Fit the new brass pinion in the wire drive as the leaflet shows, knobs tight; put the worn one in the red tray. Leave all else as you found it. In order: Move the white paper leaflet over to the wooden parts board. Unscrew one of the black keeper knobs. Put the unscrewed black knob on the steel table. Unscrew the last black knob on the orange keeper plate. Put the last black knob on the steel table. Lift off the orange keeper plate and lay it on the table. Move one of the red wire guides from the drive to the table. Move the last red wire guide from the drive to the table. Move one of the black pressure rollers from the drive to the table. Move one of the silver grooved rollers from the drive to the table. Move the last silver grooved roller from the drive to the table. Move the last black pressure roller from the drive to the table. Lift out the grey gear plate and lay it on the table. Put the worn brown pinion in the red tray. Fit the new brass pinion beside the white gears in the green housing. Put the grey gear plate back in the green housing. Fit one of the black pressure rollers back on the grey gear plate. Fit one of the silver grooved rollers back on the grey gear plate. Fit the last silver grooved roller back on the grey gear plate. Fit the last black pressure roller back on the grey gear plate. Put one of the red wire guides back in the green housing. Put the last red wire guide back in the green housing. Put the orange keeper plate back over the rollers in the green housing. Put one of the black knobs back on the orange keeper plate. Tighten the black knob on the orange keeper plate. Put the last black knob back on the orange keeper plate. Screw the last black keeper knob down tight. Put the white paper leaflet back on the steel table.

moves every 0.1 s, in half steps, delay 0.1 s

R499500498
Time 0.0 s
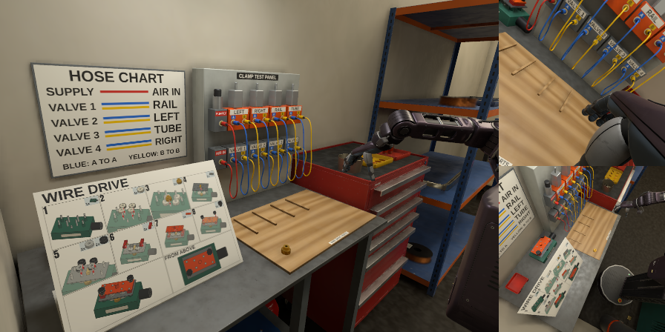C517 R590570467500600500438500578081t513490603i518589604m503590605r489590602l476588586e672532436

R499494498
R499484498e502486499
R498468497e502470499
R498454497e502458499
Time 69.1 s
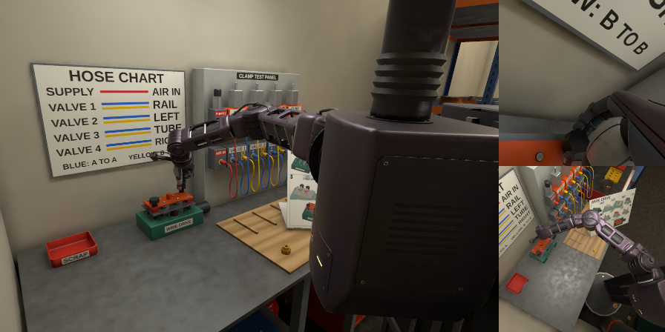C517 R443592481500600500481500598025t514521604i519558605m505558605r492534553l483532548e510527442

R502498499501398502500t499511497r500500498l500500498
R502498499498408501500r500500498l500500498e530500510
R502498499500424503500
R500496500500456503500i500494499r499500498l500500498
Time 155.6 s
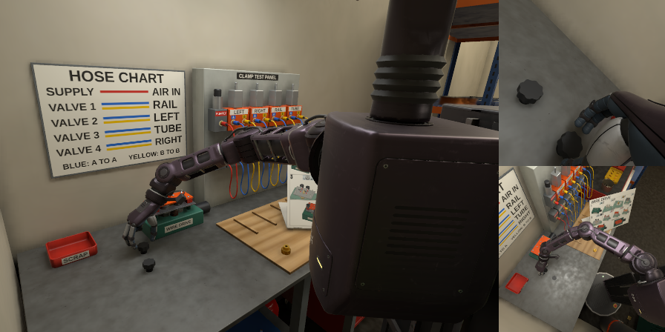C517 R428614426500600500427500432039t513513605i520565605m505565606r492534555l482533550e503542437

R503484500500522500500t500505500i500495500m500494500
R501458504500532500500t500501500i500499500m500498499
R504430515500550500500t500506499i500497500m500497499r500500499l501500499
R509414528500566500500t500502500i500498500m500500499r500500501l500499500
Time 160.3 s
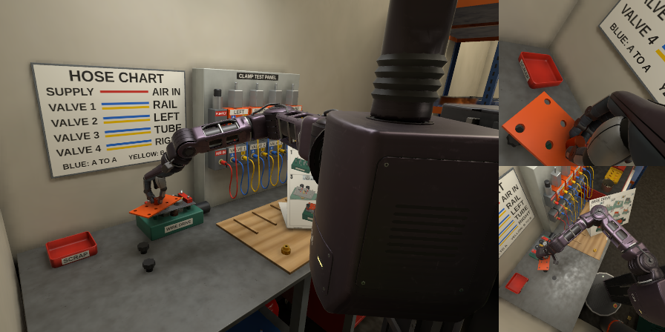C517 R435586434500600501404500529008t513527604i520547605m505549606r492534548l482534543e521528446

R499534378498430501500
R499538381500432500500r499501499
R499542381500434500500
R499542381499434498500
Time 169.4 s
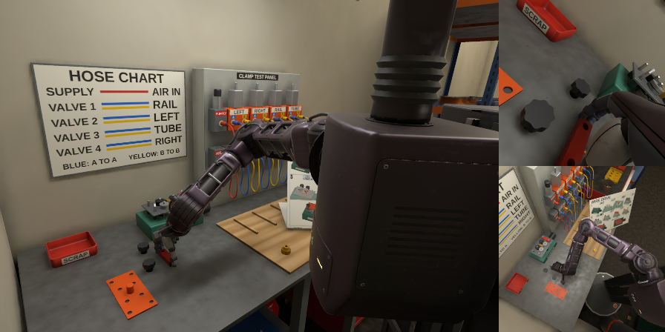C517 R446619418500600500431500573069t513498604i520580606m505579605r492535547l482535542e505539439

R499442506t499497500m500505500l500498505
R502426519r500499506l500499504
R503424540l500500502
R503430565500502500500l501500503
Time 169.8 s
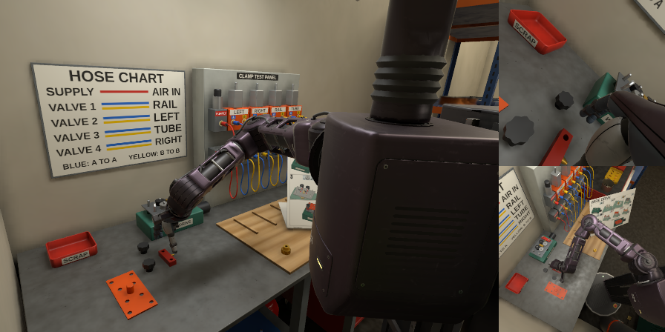C517 R446608421500600500431500573078t513494605i520585606m505585605r492534552l482533546e509535441

R502438586r500500502l501499503
R501446602r500500502
R500452607500502500500
R502456610l500500501
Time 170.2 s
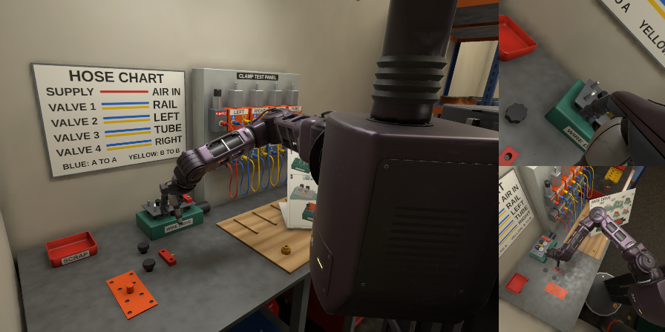C517 R446596439500600500432500573078t513494605i520585606m505585605r492534555l482532549e521530446

R501468612
R502480613
R502492606502502499500
R502498596e498496501
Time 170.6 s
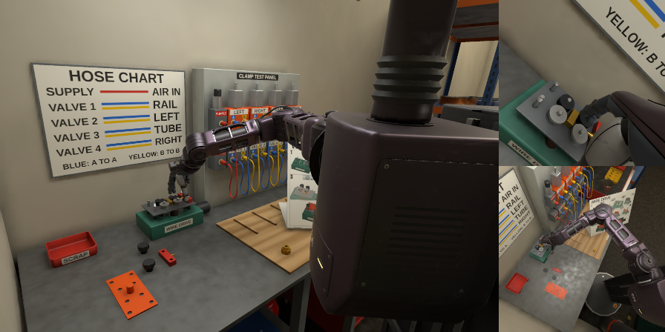C517 R446591461500600500432500574078t513494605i520585606m505585605r492534555l482532550e528529447

R502508576e490498500
R502518556e487498500
R501532532
R500538513
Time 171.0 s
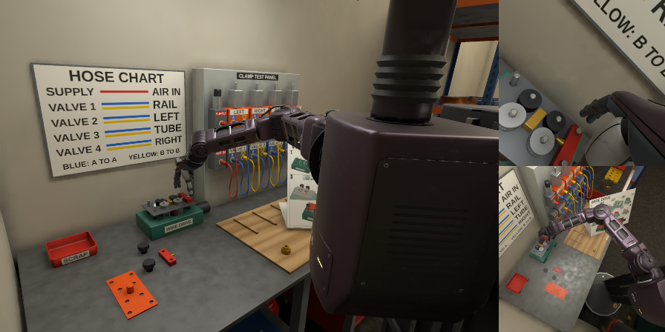C517 R447593476501600500433501574078t513494605i520585606m505585605r492534555l482532550e527529447

R501536502
R500526497
R500514497
hold
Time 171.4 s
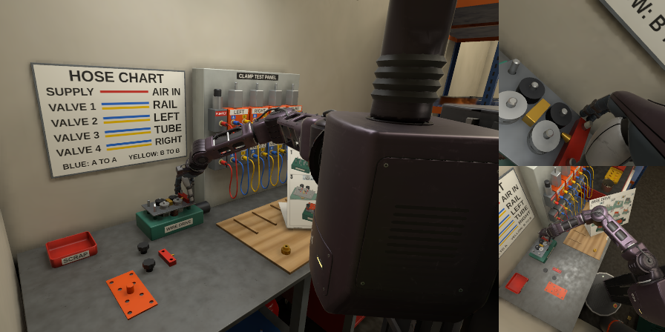C517 R446600477501600500433500574078t513494605i520585606m505585605r492534555l482532550e524530446

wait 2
Rt500505500i500496500m500495500
hold
Ri500496500
Rt500504500i500497500m500495500
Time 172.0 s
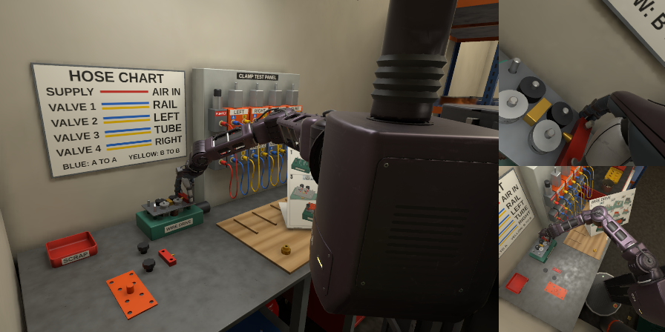C517 R446600477501600500433500574071t513498605i520581606m505581605r492534555l482532550e524530446

Rt500504500i500496500m500495500
Rt500504500m500495500
Rt500499500i500497500m500501500
Rt500505501i500501500m500499500
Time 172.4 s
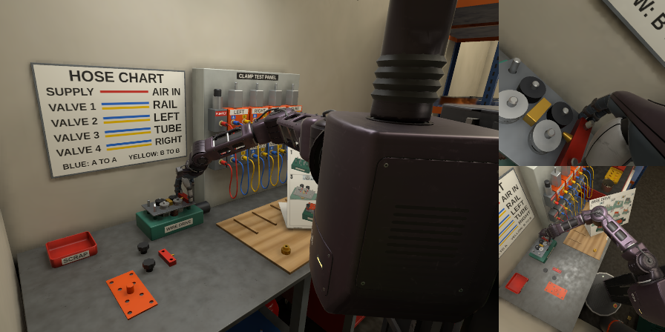C517 R446600477501600500433500574065t513500604i520578606m505578605r492534555l482532550e524530446

Rt500510501i500498501m500496500r500500498l500500498
Rt500513501i500497501m500494500
R500492497t500511500i500495500r500500497l501500498
R500482497t500510500i500495500l501500498
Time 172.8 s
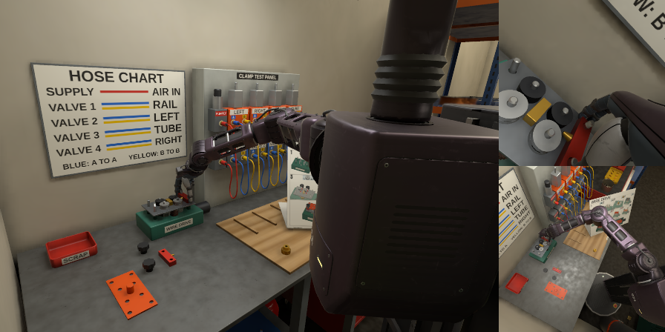C517 R446600477501600500433500574064t513502605i520579606m505578605r492534554l482533548e524530446

R500472497r500500498
R500466497r500500498l500500498
R500466497
R502466496r500500498l500500498
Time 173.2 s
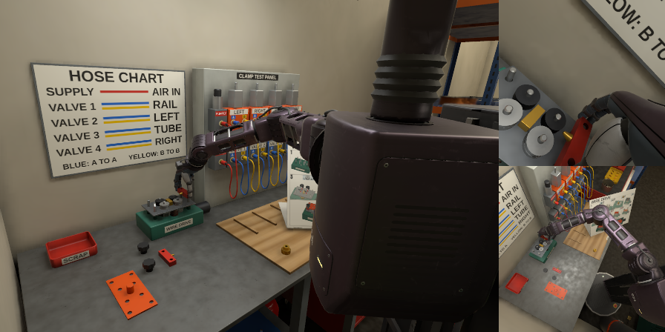C517 R446595477501600500433500574064t513502605i520578606m506578606r492534551l483533546e525529446

R505468486
R513472470r500500498l500501498
R523480448
R535490427
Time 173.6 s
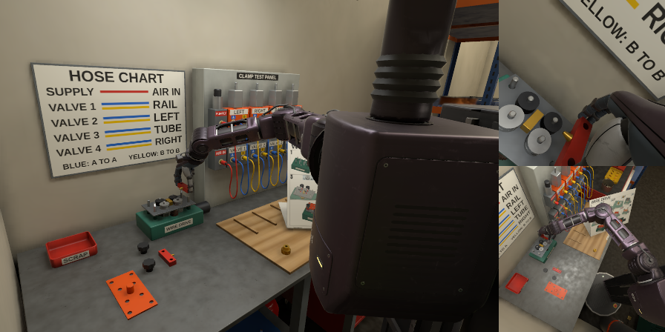C517 R448589473500600500433500574064t513502605i520578606m506578606r492534549l482533544e528528447

R540502410r499501499l500501499
R545514399
R546528398
R546540398
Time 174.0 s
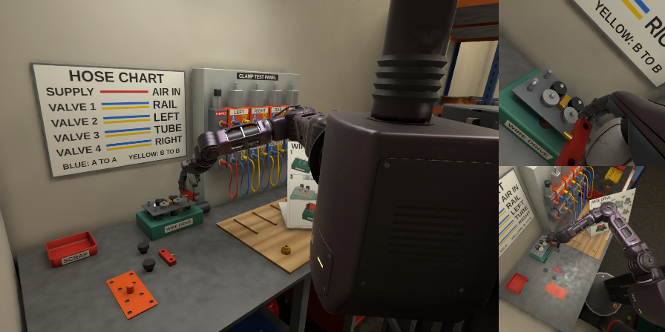C517 R456590456500600501433499574064t513502605i520578606m506578606r491534548l482534543e536528448

R544550402497498500500t501510500r500501499l500501499
R543554403
R538558414
R531564432
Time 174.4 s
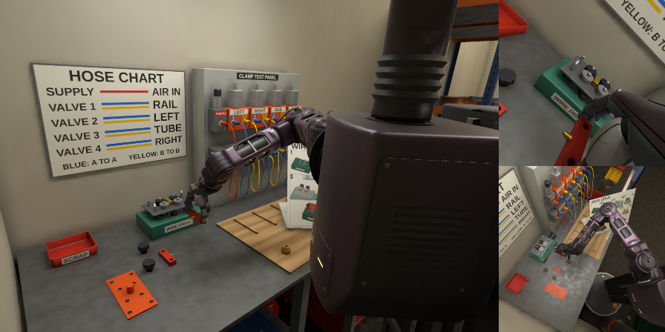C517 R465600437500600500432500574064t513502605i520578606m506578606r491535547l482535543e538529448

R521568452
R513566470
R505558486e463510497
R502546496
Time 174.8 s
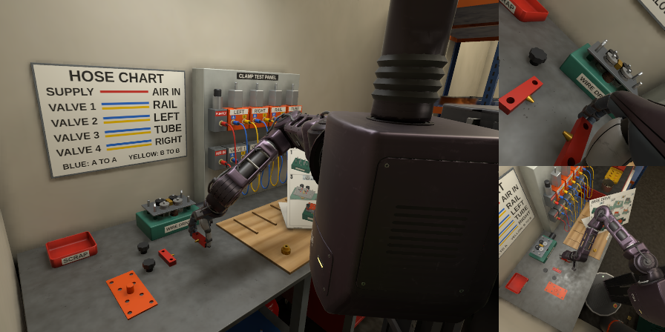C517 R469613429500600500432500574064t513502604i520578606m506578606r492535547l482535542e531532447

R499530498
R500522497
R500514497
hold
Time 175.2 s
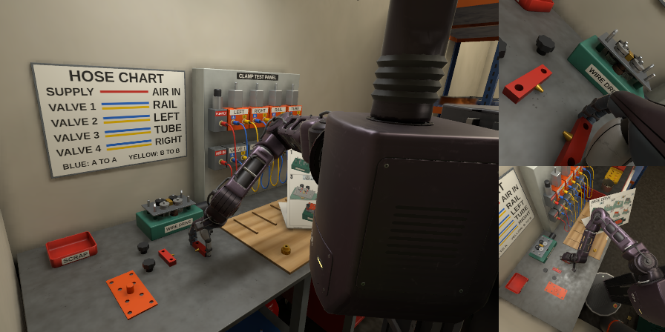C517 R469619429500600500432500574064t513502604i520578606m506578606r492535547l482535542e526534446

hold
hold
hold
hold
R500500500
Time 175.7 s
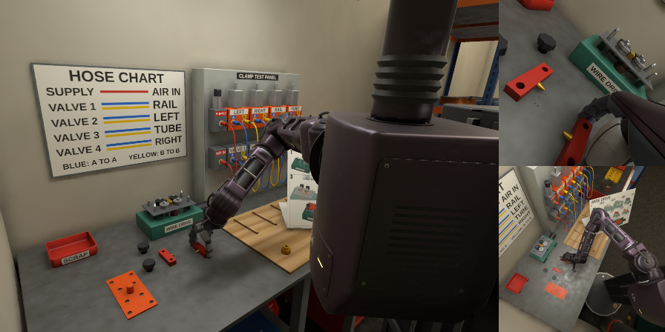C517 R469620429500600500432500574064t513502604i520578606m506578606r492535547l482535542e526534446

hold
R499500498
R499500498
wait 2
R499500498502498499500t500505501i500498501m500497500
Rt500501500i500500501m500499500
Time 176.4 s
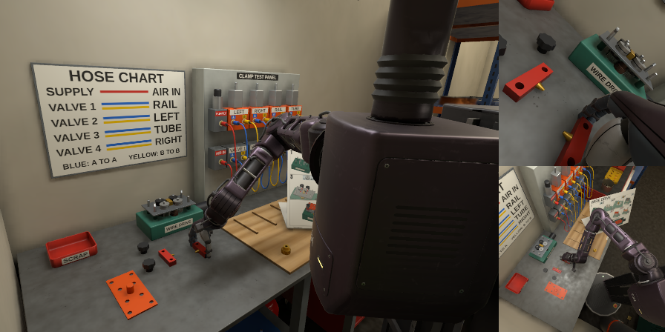C517 R469620429500600500432500574064t513501604i520578606m506578606r492535547l482535542e526534446

R500500497500498500500t500498500i500502500m500502500
R500498497t500496500i500504500m500505500
R502486499t500496500i500505499m500505500
R499474498t500496500i500503500r500500501l500500501
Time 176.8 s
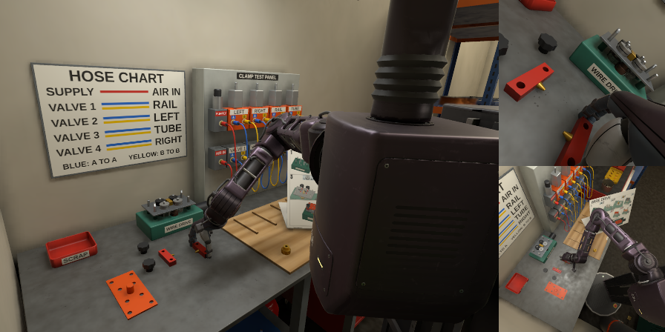C517 R469620429500600500432500573068t513499604i520580606m506580606r492535547l482535542e526534446

R500478497r500499503l500499503
Rl501497503
Rr500499506l500499503
hold
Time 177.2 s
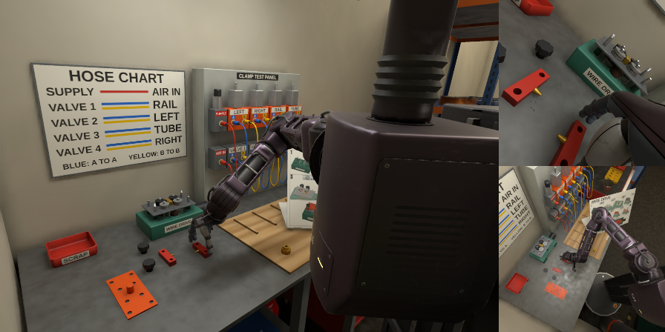C517 R469616429500600500431500573076t513495604i520584606m506583605r492534550l482534545e528533447

Ri500500499l500500502
R499490498500496500500t499512500i500490499m500489500r500500503l501499504
R498474501502492499500
R493452508503486500500t500511500i500489500m500489500
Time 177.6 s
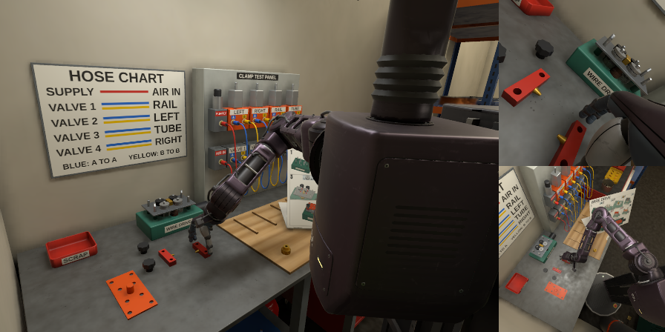C517 R468616429500600500431500572072t513497605i520581606m506582606r492534554l482533548e528533447

R486434521503480500500t500510500i500490500m500489500
R470428540502470499500t500503500i500496500m500497499r500500499
R455434563503462498500t500503500i500496500m500496500r500500499
R444442579503456498500t500499500i500499500
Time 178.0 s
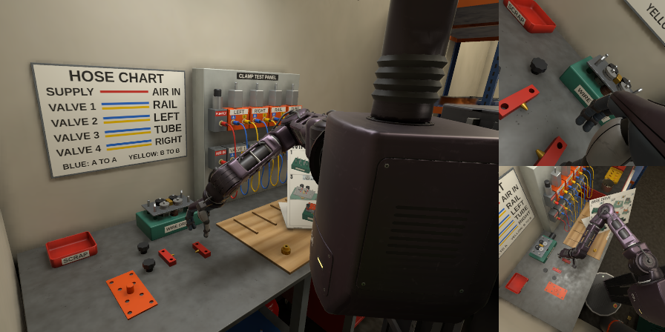C517 R466604433501600501422500562045t513510605i520568605m506568605r492534556l482533550e537530448

R437444589506450498500t500504500i500497500m500496500l500500499
R434450592506448498500t500503500m500498500l500501500
R433462595507450500500t500504500i500498500m500498500
R434476592506454501500t500500499i500499500r500500501l500500501
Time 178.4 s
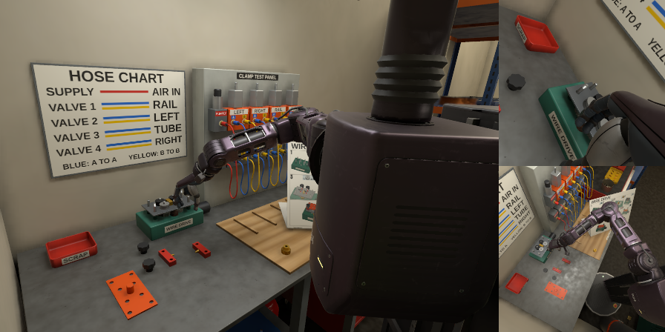C517 R454594450502600504406500534041t513512605i520566605m506565605r492534555l482533550e539529448

R437488589506460501500t500501500
R443500577504466499500
R455510561504474499500
R470524540503482500500
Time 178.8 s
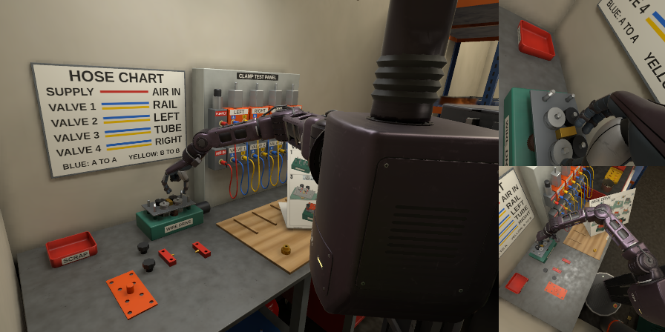C517 R441591468501600507400500507039t513514605i520565605m506565605r492534556l482533550e526529446

R487538520503490500500
R496542505
R502534499
R502520496
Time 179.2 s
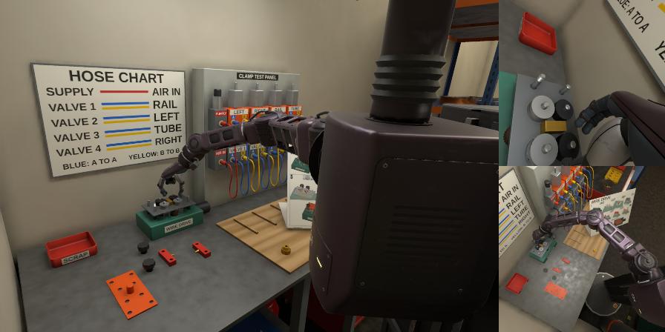C517 R437597474500600508400500498038t513514605i520565605m506565605r492534556l482533550e516533444

R502508496
hold
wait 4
R502498496
hold
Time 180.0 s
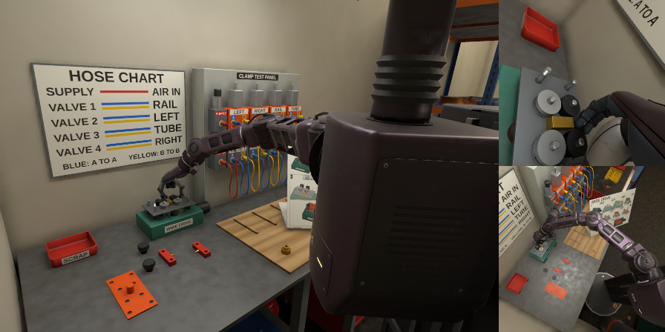C517 R437600474500600509400500498038t513514605i520565605m506565605r492534556l482533550e516534444

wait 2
Rt500505500i500495500m500495500
Re499494498
Rt500505500i500495500m500494500
Rt500505500i500495500m500494500
R501498494t500500499i500495500m500494500
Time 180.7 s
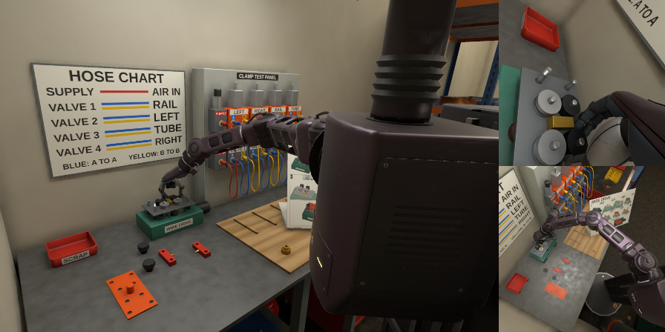C517 R437600474500600509400500499030t513518605i520560605m505560605r492534556l482533550e516533444

Ri500495500m500497500
Rt500503499i500499500
Rt500510499i500499500m500497499r500500499l500500499
Rt501515498i499498499m500495498r500500497l501500498
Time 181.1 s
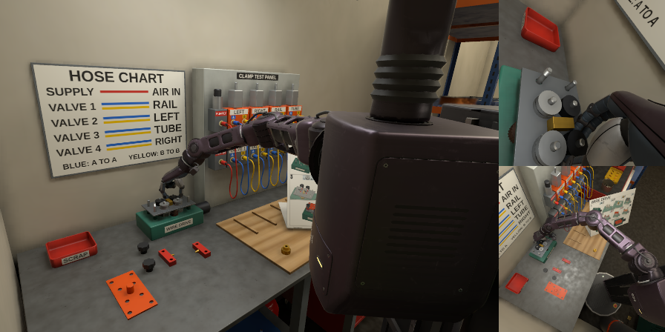C517 R437600474500600509400500499027t513517604i520556606m505557606r492534556l482533550e516533444

Ri499496499
R500492497i499495498m500493497l501500498
R500480497r500500498l501500498
R500468497r500500498
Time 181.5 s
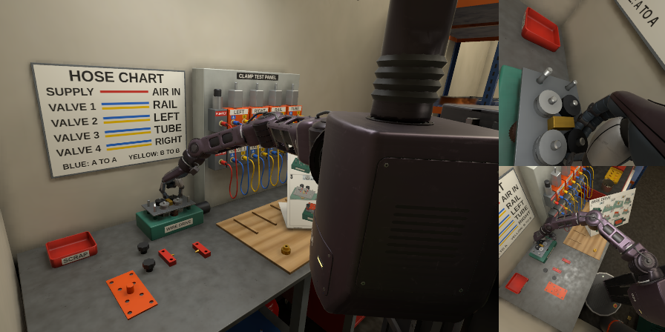C517 R437600474500600509400500499025t513520605i520557605m506557606r492534553l483533549e516533444

R500464497r500500498l500500498
R504464492500502500500
R508466484500506500500r500500498l500500498
R521472467500516500500
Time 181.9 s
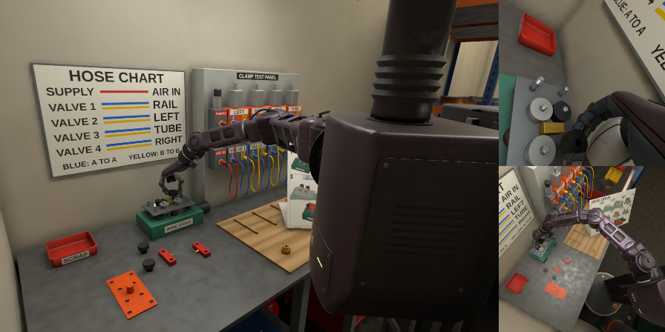C517 R437594473500600508400500499025t513519605i520557605m506557605r492533551l483533546e518530445

R534480445500524500500
R545492427500534500500r500501498l500501498
R551504415499544498500
R552518412500552500500
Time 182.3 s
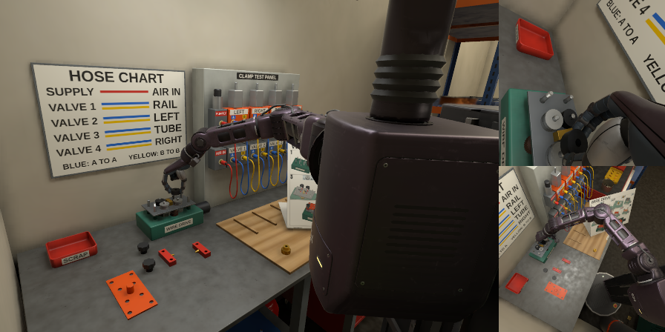C517 R443590464502600509401500514025t513519605i520557605m506557605r492533550l482533545e529528447

R548540414500558500500
R542562426500558500500m499494498r499501499l500501499
R531580442500556500500
R520586460500548500500
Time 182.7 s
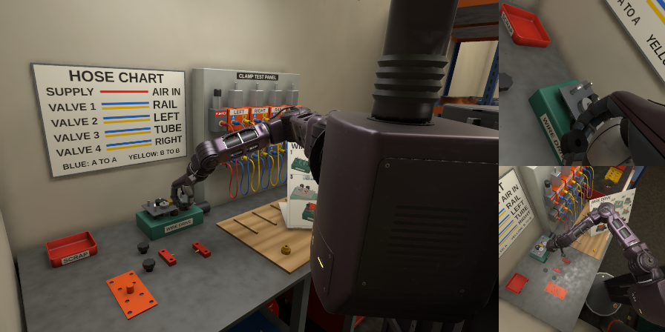C517 R453597448505600508413500549025t513519605i520557605m506557605r492534548l482534543e533529447

R510580477500538500500e441514491
R506566488500528500500i500495499r500501499
R502548496500518500500
R502536496
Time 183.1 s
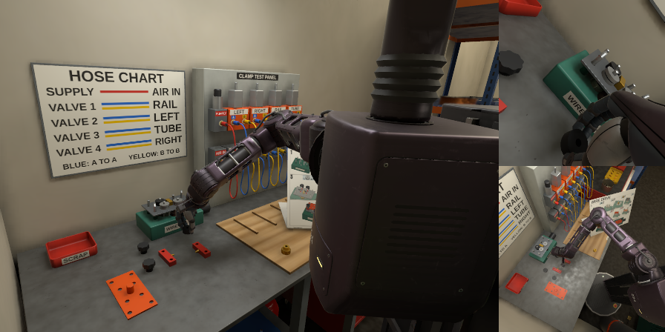C517 R456613443506600507429500571025t513520605i520557605m505557605r491535547l482535543e523532446

R502526499500504500500
R502518499
hold
R500502497
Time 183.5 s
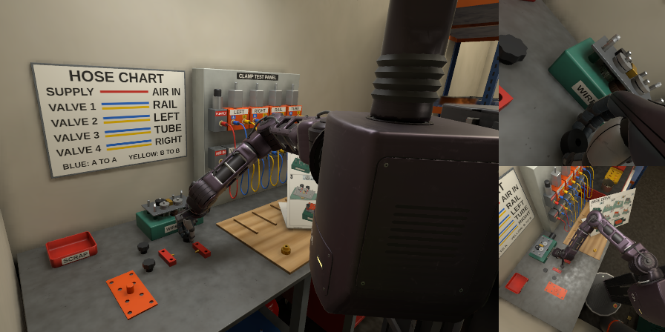C517 R456619443507600506432500574024t513520605i520557605m505557605r491536547l482535543e519534445

hold
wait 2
R500498497500498500500t501510497i499496499m500495498
Rt500504499i500498499m500498499
R500500497500498500500t500499500i500501500m500501500
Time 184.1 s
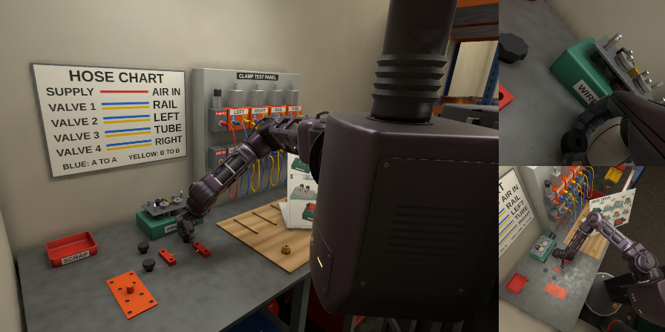C517 R456620443507600506432500573024t513520605i520557605m505557605r491536547l482535543e519534445

R502496499t500497500i500503500m500503500
R502484499500498500500t500495500i500505500m500505500
R499466498500494500500t500493500i500508500m500508500r500500502l500500502
R497444500498480501500t500496500i500505500m500506500r500499503l500499503
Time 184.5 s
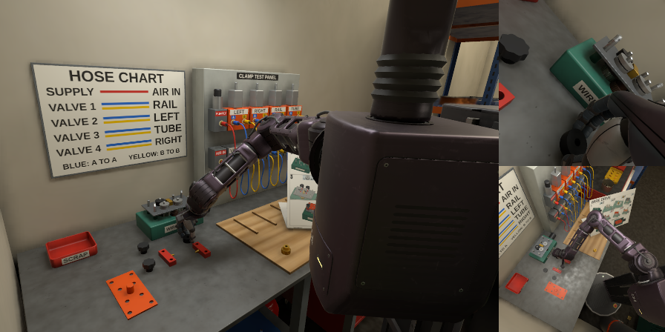C517 R456619443507600506431500573030t513517605i520560605m505560605r491536547l482535543e520534445

R494426505497462502500r500498506l501498505
R487422510497448502500r500499503l500499503
R479424516496442501500
R471434521496440501500r500500502l500500501
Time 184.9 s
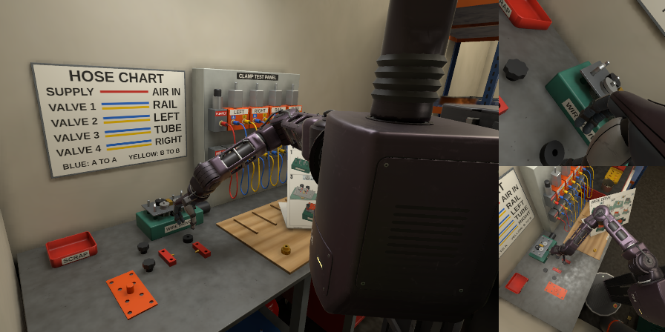C517 R454606444505600506417501555040t513513605i520565605m505565605r491534552l482533547e530530447

R463440525494438502500
R457450532494436502500l500500501
R452460536496438501500t500501500r500500502l500500501
R445472541497440502500l500500501
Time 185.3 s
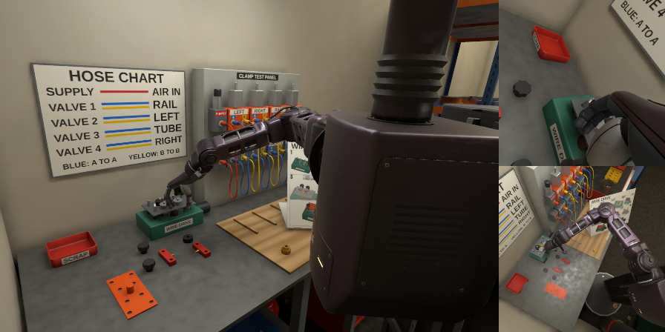C517 R448594449503600503401502517040t513513605i520565605m505566605r492534553l482533548e533529447

R441486541497442502500l501500501
R446504535497450502500r500500501l501500501e412502483
R455518526497462502500e415512476
R475530516500476503500l500500501
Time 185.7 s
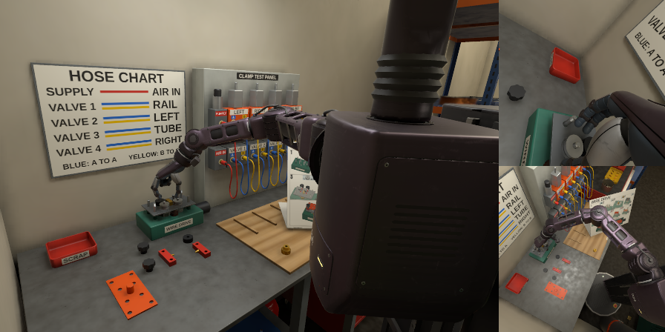C517 R437592457501600500402501479039t513514605i520565605m505566605r492534555l482533549e519529445

R491538504500488503500
R502534499501496502500
R503524498
R503514498
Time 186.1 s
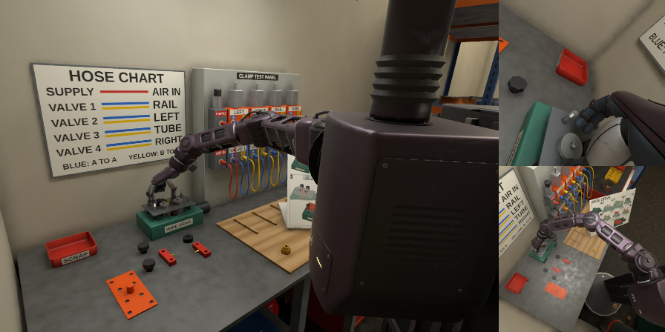C517 R433598460500600500405500468039t513514605i520565605m505566605r492534555l482533550e511532442

R500504497
hold
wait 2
Rt500505500i499496501m500495500
hold
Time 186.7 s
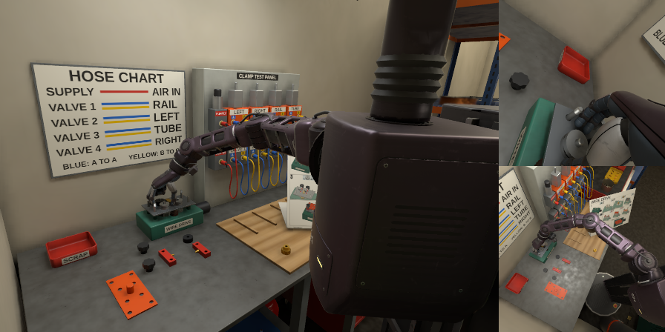C517 R433600460500600500405500468039t513514605i520565605m505566605r492534555l482533550e511533442

R503498498t500505500i500495500m500495500
Rt500505500i500493500m501495500
Rt500499500i500493500m501495500
R500498497i500494500m500495500
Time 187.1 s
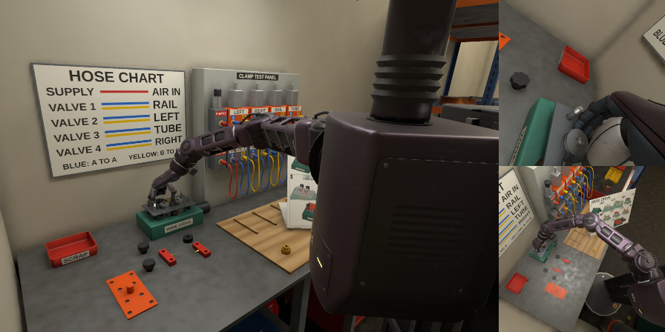C517 R434600460500600500405500468029t513518605i520559606m505560605r492534555l482533550e511533442

Ri500499500m500494500
Ri500501499m500494499
Rt500504499i500496499m500499499
Rt501510498i499493498m500497498r500500499l500500499
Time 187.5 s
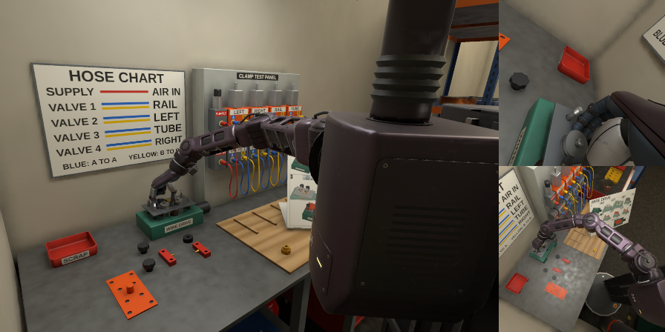C517 R433600460500600500405500468028t513516605i520557606m506555606r492534555l482533550e511533442

Rt500508498i499494499m500498498r500500497l501500498
Rt500508499m500496499
R503490498t501508499i499494499l501500498
R503480498r500500498l500500498
R502470499r500500498
